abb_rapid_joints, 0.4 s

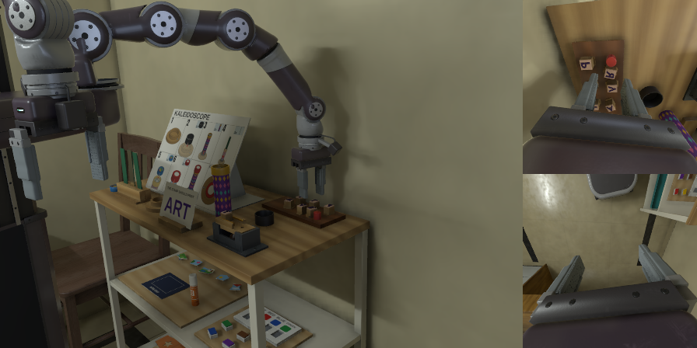R joints -23 15 26 117 0 22 23, 344 -65 290, 0 0 -100, 0 100 0, 94. L joints 53 83 0 60 0 37 99, 366 600 83, 0 0 -100, -48 -88 0, 41. Torso joints 878. Base. Camera 938 -407 459, -57 78 -27, 81 58 -5
T_ROB_R: MoveAbsJ [-23.3,15.4,25.7,116.6,0.1,22.3,23.2], vmax, fine, tool0;
T_ROB_R: g_MoveTo 94.0;
T_ROB_L: MoveAbsJ [53.2,83.4,-0.2,59.8,-0.4,36.9,98.6], vmax, fine, tool0;
T_ROB_L: g_MoveTo 41.0;
Set_torso [877.9];
Set_base [0.0,0.0,0.0];

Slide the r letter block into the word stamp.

T_ROB_R: MoveAbsJ [-23.3,15.5,25.7,116.5,0.1,22.3,23.3], vmax, fine, tool0;
T_ROB_L: MoveAbsJ [53.2,84.8,-0.3,58.5,-0.5,36.5,98.7], vmax, fine, tool0;
